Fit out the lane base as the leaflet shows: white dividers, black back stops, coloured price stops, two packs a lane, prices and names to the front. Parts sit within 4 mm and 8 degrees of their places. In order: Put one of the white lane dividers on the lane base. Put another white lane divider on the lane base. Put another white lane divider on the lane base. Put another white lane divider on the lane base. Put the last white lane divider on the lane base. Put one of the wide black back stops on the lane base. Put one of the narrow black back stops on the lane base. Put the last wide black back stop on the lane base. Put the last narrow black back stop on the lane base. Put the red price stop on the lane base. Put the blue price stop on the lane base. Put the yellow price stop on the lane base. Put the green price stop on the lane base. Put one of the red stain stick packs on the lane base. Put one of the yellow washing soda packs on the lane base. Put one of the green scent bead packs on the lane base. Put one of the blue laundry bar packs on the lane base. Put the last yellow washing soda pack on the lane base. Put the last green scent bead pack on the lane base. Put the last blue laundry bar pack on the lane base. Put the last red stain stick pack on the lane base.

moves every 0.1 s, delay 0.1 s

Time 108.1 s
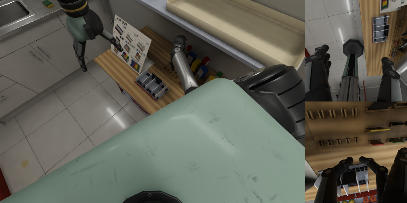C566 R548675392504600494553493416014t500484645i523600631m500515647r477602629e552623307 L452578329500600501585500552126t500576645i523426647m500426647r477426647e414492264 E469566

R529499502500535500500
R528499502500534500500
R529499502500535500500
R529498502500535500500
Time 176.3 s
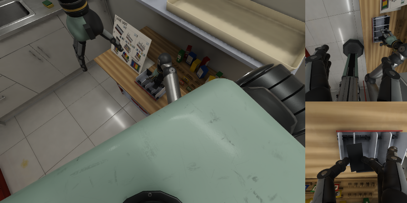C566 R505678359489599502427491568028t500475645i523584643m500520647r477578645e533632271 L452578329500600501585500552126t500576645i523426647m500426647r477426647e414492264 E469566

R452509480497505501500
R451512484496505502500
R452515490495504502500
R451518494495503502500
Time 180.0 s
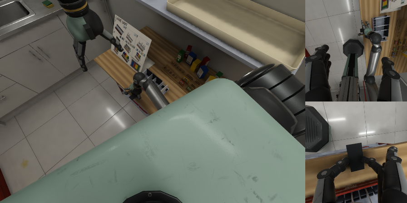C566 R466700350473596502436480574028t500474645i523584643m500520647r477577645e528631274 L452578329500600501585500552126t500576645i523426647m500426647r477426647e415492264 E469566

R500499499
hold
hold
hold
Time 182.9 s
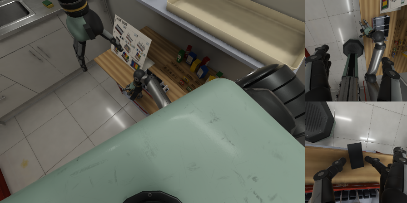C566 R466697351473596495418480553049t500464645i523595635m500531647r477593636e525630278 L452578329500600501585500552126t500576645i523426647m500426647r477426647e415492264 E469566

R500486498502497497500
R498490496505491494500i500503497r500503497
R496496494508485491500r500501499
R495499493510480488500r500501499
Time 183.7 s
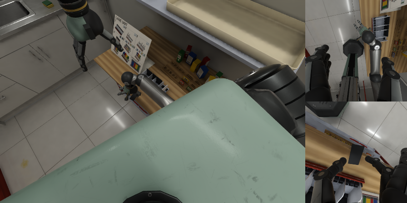C566 R463693347501599511400500509043t500468645i523602629m500528647r477601631e534629291 L452578329500600501585500552126t500576645i523426647m500426647r477426647e415492264 E469566

R494501489510474482500t500505500m500495500
R494502489509475481500t500505500m500495500
R494503489509475480500t500501499m500497499
R494504490509475480500t500505499i500498502m500492498r500500499
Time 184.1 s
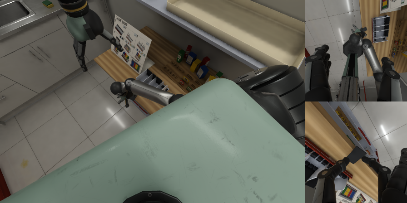C566 R461694343521593530408529473027t500476645i523602629m500521647r477601631e529624302 L452578329500600501585500552126t500576645i523426647m500426647r477426647e415492264 E469566

R495505490509476480500t500502500i500501500m500499500r500502498
R495505491508476479500t500502500i500500501m500497500r500502498
R496505492507477478500t500506499i500496503m500493498r500501499
R497505494507480480500t500501500i500499500m500502500r500504496
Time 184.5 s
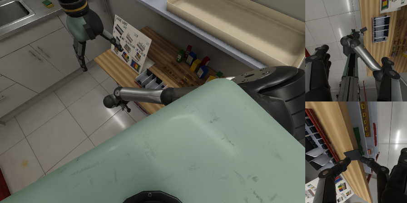C566 R459697340533579551437559450021t500478644i523603629m500517646r477599632e518618305 L452578329500600501585500552126t500576645i523426647m500426647r477426647e415492264 E469566

R498505496506482483500i500502498m500504501r500504496
R500504498504487487500t500499501r500504496
R501503498503492492500i500505496
R501502499i500504496
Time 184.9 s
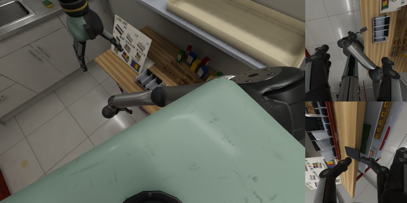C566 R459699339537566565466575444021t500479645i523600632m500518647r477599633e510615303 L452578329500600501585500552126t500576645i523426647m500426647r477426647e415492264 E469566

R500500499500499499500
Ri500501499
Rr500504496
R501500499
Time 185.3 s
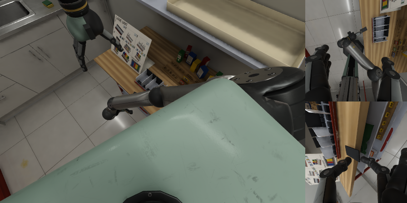C566 R458699339537565567469576443022t500479645i523603629m500519647r477598633e509615303 L452578329500600501585500552126t500576645i523426647m500426647r477426647e415492264 E469566

R501502502
R501504505
R502506507r500504496
R504507507
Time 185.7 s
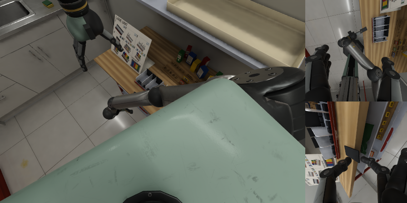C566 R459701341537565567468576443022t500479645i523603629m500519647r477598633e507614303 L452578329500600501585500552126t500576645i523426647m500426647r477426647e415492264 E469566

R505506507
R505505506r500507494
R503503503
Rr500504496
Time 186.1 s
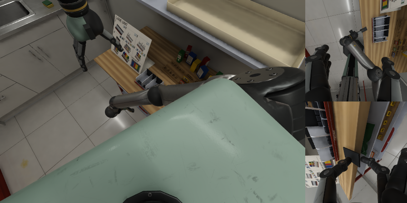C566 R460704344537565567468576443022t500479645i523603629m500519647r477602630e507613304 L452578329500600501585500552126t500576645i523426647m500426647r477426647e415492264 E469566

Rr500501499
Rt500502500m500499500
Rt500505500m500495500
Rt500505500
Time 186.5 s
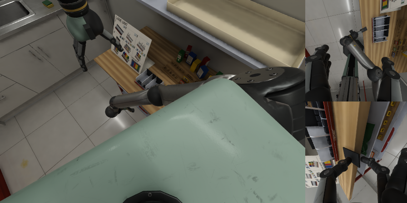C566 R460704344537565566468576443019t500481645i523603629m500518647r477601631e507613304 L452578329500600501585500552126t500576645i523426647m500426647r477426647e415492264 E469566

Rt500505500m500495500
Rt500505500m500495500
Rt500505500m500495500
Rt500505500m500495500
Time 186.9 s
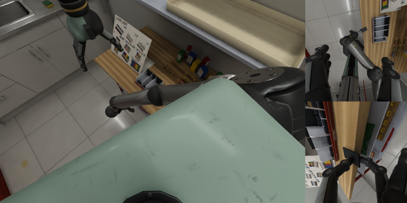C566 R460704344537565566468576443008t500486645i523603629m500512647r477601631e507613304 L452578329500600501585500552126t500576645i523426647m500426647r477426647e415492264 E469566

Rt500501500m500494500
Rt500502499m500497499
Rt500506497i500497502m500492496r500500499
Rt500511495i500494505m500486492r500497503
Rt500512495i500494505m500484492r500494505
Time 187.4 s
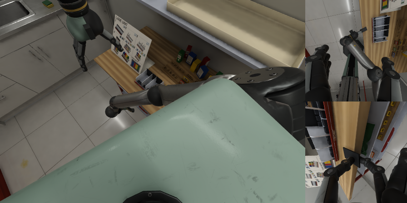C566 R460704344537565566468576443003t500488645i523600631m500509646r477599633e507613304 L452578329500600501585500552126t500576645i523426647m500426647r477426647e415492264 E469566

Ri500494505r500493505
R501499499i500494505r500493505
Ri500493505r500495504
Ri500493504r500494504
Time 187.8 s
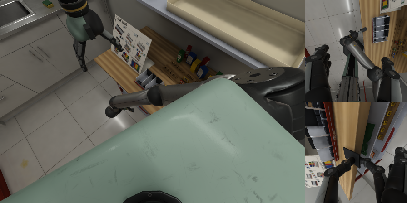C566 R460704344537565567468576444002t500489644i523593637m500509646r477591638e507613304 L452578329500600501585500552126t500576645i523426647m500426647r477426647e415492264 E469566

Ri500494504
R501496499498500500500i500493504r500497502
R501491499497500501500t500510496i500493504r500498501
R502487500496500502500
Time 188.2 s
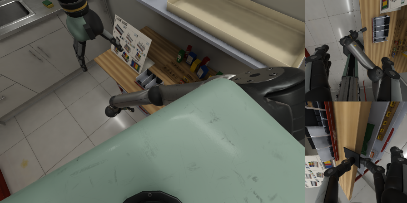C566 R460702344537566565468575442002t500489644i523584642m500508646r477587641e509614305 L452578329500600501585500552126t500576645i523426647m500426647r477426647e415492264 E469566

R502486500496500503500
R501485500496500503500i500497501r500498501
R501484500495500503500
R501483500495500502500
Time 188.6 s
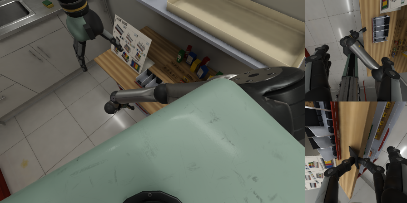C566 R460696343533572560465569437000t500489644i523580644m500506645r477585642e516616308 L452578329500600501585500552126t500576645i523426647m500426647r477426647e415492264 E469566

R501484500496501502500i500498501m500489495r500497501
R500486499497501502500
R501489500497500501500
R501493500498500501500t500510495r500496501
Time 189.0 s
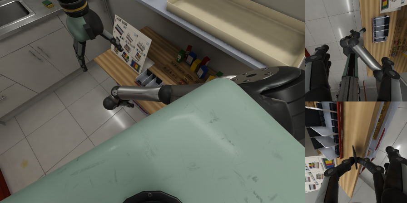C566 R460690344531577556463564433000t500489645i523578645m500506645r477581643e521618307 L452578329500600501585500552126t500576645i523426647m500426647r477426647e415492264 E469566

hold
hold
hold
R502495499501503502500
R506490499501507504500
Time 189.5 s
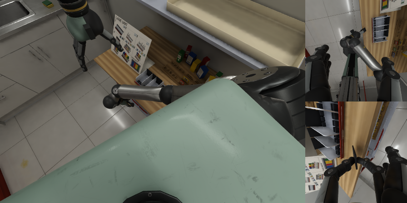C566 R461690344531577555462564433000t500489644i523578645m500506645r477578645e522619307 L452578329500600501585500552126t500576645i523426647m500426647r477426647e415492264 E469566

R513488500501514508500
R519488501501520512500
R524488503502525515500
R525488505503528517500
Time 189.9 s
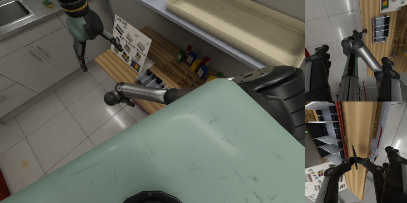C566 R466685344532581549439557445000t500489644i523578645m500506645r477578644e531624302 L452578329500600501585500552126t500576645i523426647m500426647r477426647e415492264 E469566

R525488507504530517500
R523488507504530517500
R523487508504529517500
R523487509504529517500t500511495m500490496r500500501
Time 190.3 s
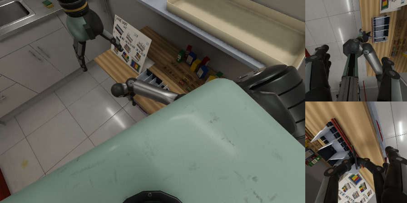C566 R477680347530587539409539483000t500489644i523578645m500506645r477578644e543628297 L452578329500600501585500552126t500576645i523426647m500426647r477426647e415492264 E469566

R523488509503529516500
R523488510503530516500e513505485
R524488511503530515500
R524489511503531515500
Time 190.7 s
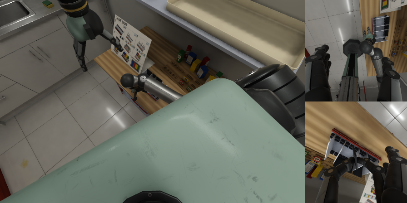C566 R486675352523592532405515527000t500489644i523578645m500506645r477578645e550630290 L452578329500600501585500552126t500576645i523426647m500426647r477426647e414492264 E469566

R524489511502531514500
R525489512502531513500
R526490511502532513500
R526491510502532513500
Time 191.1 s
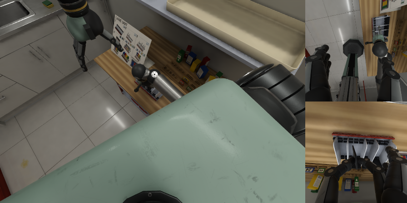C566 R497670357516595525426495568000t500490644i523578645m500506645r477578645e553632283 L452578329500600501585500552126t500576645i523426647m500426647r477426647e414492264 E469566

R526493510501531512500
R527494510500532511500
R528496509500532511500
R528498507499532510500
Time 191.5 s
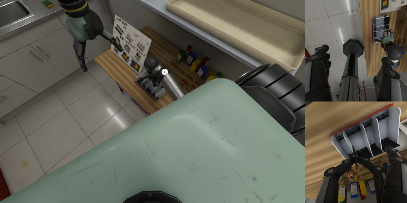C566 R509668362509598520469484594000t500490644i523578645m500506645r477578645e552633277 L452578329500600501585500552126t500576645i523426647m500426647r477426647e414492264 E469566

R526500506499529509500
R523502505499526508500
R517503503499518505500
R510503501499511502500
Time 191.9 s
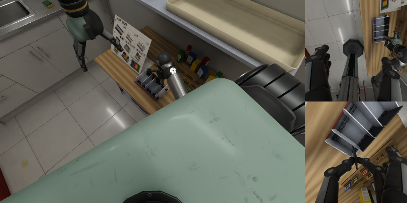C566 R520668365503599516511484598000t500490644i523578645m500506645r477578645e549633274 L452578329500600501585500552126t500576645i523426647m500426647r477426647e414492264 E469566

R504501500499505501500
R501500499500501500500
hold
hold
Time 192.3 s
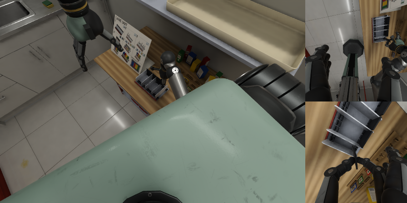C566 R521669365502599514518485597000t500490644i523578645m500506645r477578645e549633274 L452578329500600501585500552126t500576645i523426647m500426647r477426647e414492264 E469566

hold
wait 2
R499498499
hold
hold
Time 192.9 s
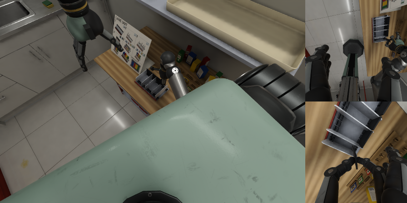C566 R521669365502599515518485597000t500490644i523578645m500506645r477578645e549633274 L452578329500600501585500552126t500576645i523426647m500426647r477426647e414492264 E469566

R500499498
Rm500491497
R500501498
R500503498501499499500
R500505498501501499500t500511495m500488495
R501507500500505499500
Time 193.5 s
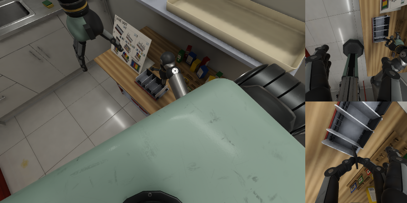C566 R521670365503599515517484597000t500491644i523578645m500507646r477578645e551633273 L452578329500600501585500552126t500576645i523426647m500426647r477426647e414492264 E469566

R502507501500509500500
R502507502500513500500
R503506502500516500500
R503505502500518500500
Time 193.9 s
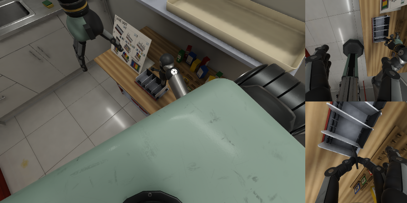C566 R522674366506599514532484593000t500491644i523578645m500507646r477578645e553633276 L452578329500600501585500552126t500576645i523426647m500426647r477426647e414492264 E469566

R502505501500518500500
R502505501500517500500
R502505501500517500500
R502505501500516500500
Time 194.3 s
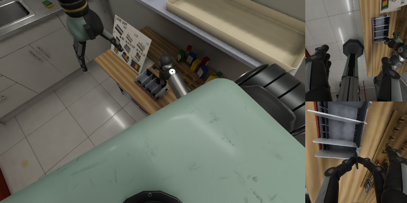C566 R523676367509599512556485581000t500491644i523578645m500507646r477578645e556632279 L452578329500600501585500552126t500576645i523426647m500426647r477426647e414492264 E469566

R502506501500513500500
R501506500500509500500
R500504499500505500500
hold
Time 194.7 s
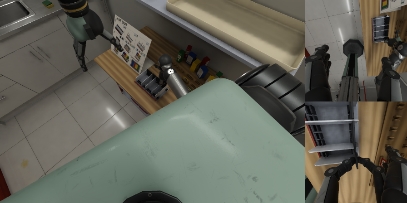C566 R524679368511599510570485570000t500491644i523578645m500507646r477578645e556632280 L452578329500600501585500552126t500576645i523426647m500426647r477426647e414492264 E469566

hold
hold
R500500498501500499500
R499501498502500498500
R499502498
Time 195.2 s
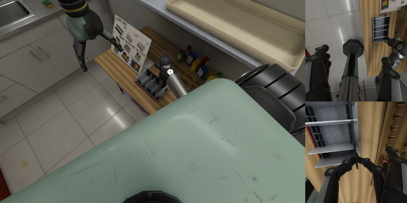C566 R524680368512599511570484570000t500491644i523578645m500507646r477578645e557632281 L452578329500600501585500552126t500576645i523426647m500426647r477426647e414492264 E469566

R499502498502500499500
R499503498
R500504499
R500504499
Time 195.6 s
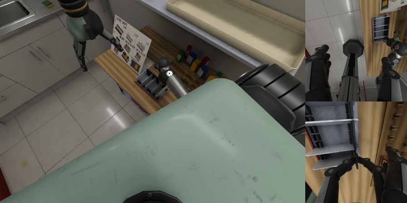C566 R524681368513598513570481569000t500491644i523578645m500507646r477578645e559632280 L452578329500600501585500552126t500576645i523426647m500426647r477426647e414492264 E469566

R499503499
R499503499
R500503499
R500503498
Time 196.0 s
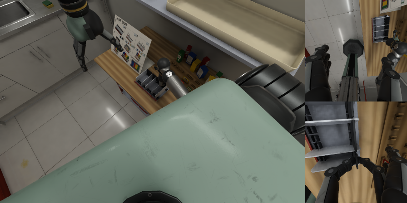C566 R524683368513598513570481569000t500491644i523578645m500507646r477578645e558632280 L452578329500600501585500552126t500576645i523426647m500426647r477426647e414492264 E469566

R500503498
R499502499
hold
hold
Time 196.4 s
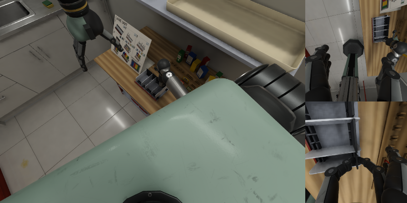C566 R524685368513598513570481569000t500491644i523578645m500507646r477578645e558632280 L452578329500600501585500552126t500576645i523426647m500426647r477426647e414492264 E469566

hold
Rt500505498m500493497
R500499499t500499500m500499500
Rm500501500
Rt500499500
Rt500499500m500501500
Rt500499500
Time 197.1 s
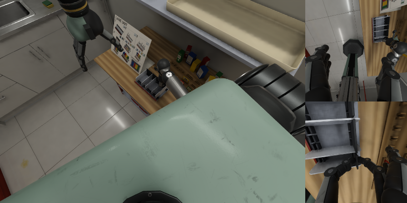C566 R524685368513598513570481569003t500489644i523578645m500510647r477578645e558632280 L452578329500600501585500552126t500576645i523426647m500426647r477426647e414492264 E469566

R500498498t500496500m500504500
R500497498
R500491499i500506497r500506497
R500486499i500514492m500502500r500514492
R501481499500499500500t500498500i500516490r500514492
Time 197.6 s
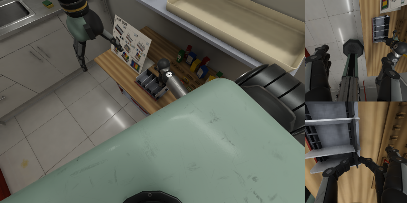C566 R524682368513598513570481569010t500486644i523581644m500513646r477581644e559632280 L452578329500600501585500552126t500576645i523426647m500426647r477426647e414492264 E469566

R502480499499496500500i500513491m500502500r500513491
R504485500498488500500t500498501i500511493r500512491
R507491501498480500500i500507495m500501500r500510492
R510495501498473500500i500506496
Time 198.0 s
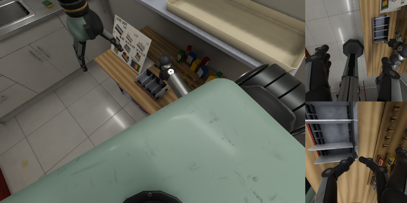C566 R525676368511599513560483578013t500484645i523598633m500515647r477597633e557632279 L452578329500600501585500552126t500576645i523426647m500426647r477426647e414492264 E469566

R512496501497468500500i500504497
R513498502497466499500r500502499
R514499503498466499500
R514501503498466499500
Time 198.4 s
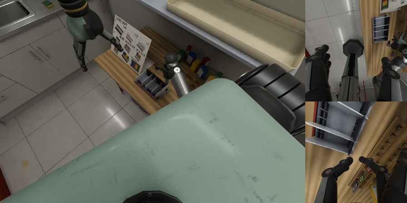C566 R531675370506599513518486597014t500483645i523603629m500515647r477602629e551633276 L452578329500600501585500552126t500576645i523426647m500426647r477426647e414492264 E469566

R515502503498466500500
R515503503498466500500
R515503503498466499500
R516504503499465499500
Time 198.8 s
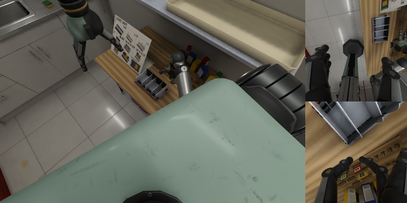C566 R537676371501599511468490594014t500483645i523602630m500515647r477603629e543633276 L452578329500600501585500552126t500576645i523426647m500426647r477426647e414492264 E469566

R516504503499466500500
R516504503498466500500
R515503504499466500500e490496519
R515504504499465500500e492495520
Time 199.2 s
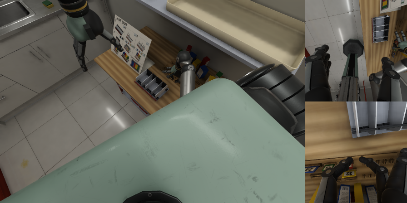C566 R544679373496600507425492566014t500483645i523602630m500515647r477603629e537632282 L452578329500600501585500552126t500576645i523426647m500426647r477426647e414492264 E469566

R515504503499465500500e496495520
R516503503499466500500
R516503503499466500500
R515503503499467500500
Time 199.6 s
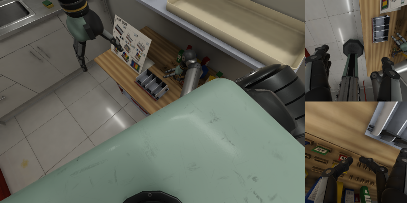C566 R551681375493600503402493520014t500483645i523602630m500515647r477603629e536630289 L452578329500600501585500552126t500576645i523426647m500426647r477426647e414492264 E469566

R515503503499466501500
R514503503499466501500
R515504503500466501500
R513504503500469501500
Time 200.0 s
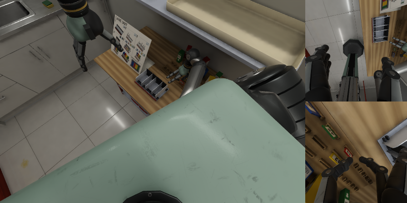C566 R557683376492600498405492469014t500483645i523602630m500515647r477603629e539627298 L452578329500600501585500552126t500576645i523426647m500426647r477426647e414492264 E469566

R511503502500473501500
R508503501499481501500
R505503500499489500500
R502501499500495500500
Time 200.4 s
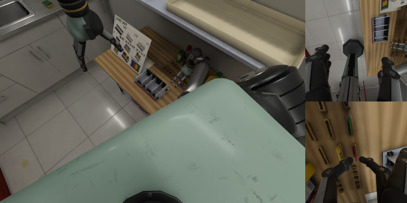C566 R561685378492599494422490438014t500483645i523602630m500515647r477603629e543626302 L452578329500600501585500552126t500576645i523426647m500426647r477426647e414492264 E469566

hold
hold
hold
R497501498
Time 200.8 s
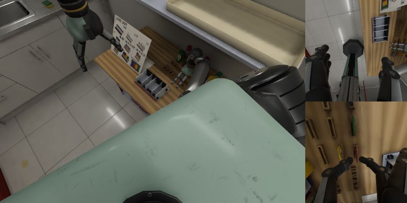C566 R562685378492599494424490436014t500483645i523602630m500515647r477603629e543626302 L452578329500600501585500552126t500576645i523426647m500426647r477426647e414492264 E469566

R496504498
R497509498
R499513498t500502500m500498500
R499512498t500506500m500495500
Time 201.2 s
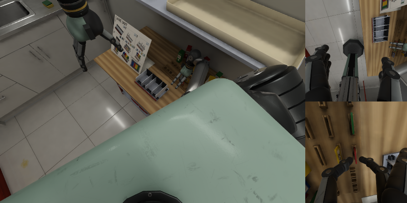C566 R561690377492599493424490436014t500483645i523602630m500515647r477603629e546626301 L452578329500600501585500552126t500576645i523426647m500426647r477426647e414492264 E469566

R500508498
R500503498t500506500m500495500
Rt500506500m500495500
Rt500506500m500495500
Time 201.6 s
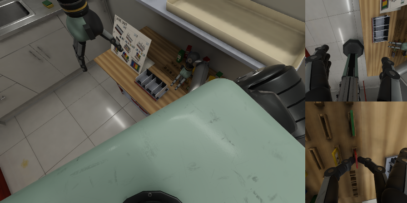C566 R561692377492599494424490436002t500490645i523602630m500509647r477603629e548627300 L452578329500600501585500552126t500576645i523426647m500426647r477426647e414492264 E469566

Rt500502499m500498499
R499499499t500505497i500499500m500492496r500499501
R499498499t500508495i500496503m500486492r500495504
R500492499t500510495i500493506m500483492r500494505
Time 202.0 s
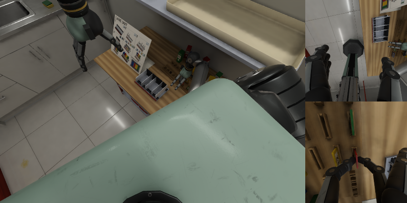C566 R560692377492599494424490436000t500491645i523599633m500508646r477601630e548627300 L452578329500600501585500552126t500576645i523426647m500426647r477426647e414492264 E469566

R499485498i500494505r500494505
R496480496501502499500i500495503r500494505
R491477491503504497500i500496503m500485493r500494505
R481475483505507494500i500497502r500493505
